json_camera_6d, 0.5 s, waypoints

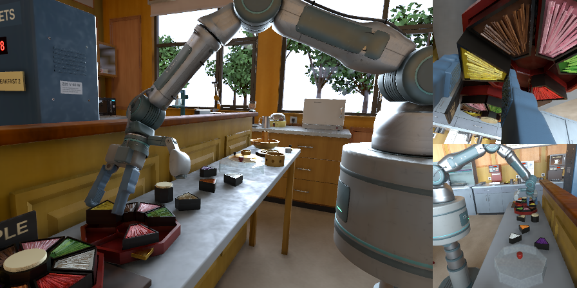R -226 147 598, -18 92 -36, 96 8 -27, 57. Base. Camera 309, 3 -99 -15
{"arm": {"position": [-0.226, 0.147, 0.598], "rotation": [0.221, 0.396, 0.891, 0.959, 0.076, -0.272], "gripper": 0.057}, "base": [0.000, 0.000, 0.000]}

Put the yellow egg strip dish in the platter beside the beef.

{"arm": {"position": [-0.227, 0.164, 0.601], "rotation": [0.222, 0.396, 0.891, 0.959, 0.078, -0.273], "gripper": 0.054}, "base": [0.000, 0.000, 0.000]}
